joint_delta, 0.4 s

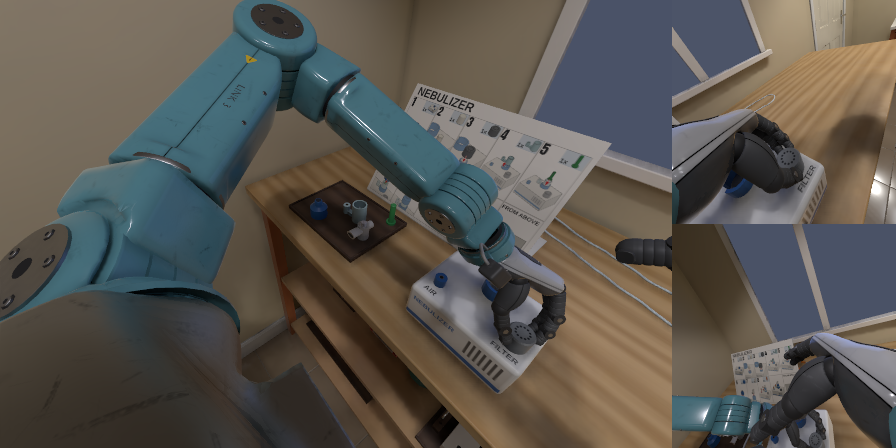R joints 80 25 -49 138 -136 82 -56, 399 46 362, 8 90 -42, 100 -8 4, 96, tips 15 -12 123, 21 106 124, 4 106 125. L joints -60 138 52 121 68 -23 71, 443 71 109, -19 -34 -92, -87 49 0, 27, tips 16 -24 124, 24 -66 125, 7 -67 125. Torso joints 311. Base. Head 53 42. Camera 117 67 493, 44 59 -67, 80 -60 0

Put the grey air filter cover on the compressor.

R499500500500499500500500 L500501500499500501499506t500504500i500498500m500498500 B500500500
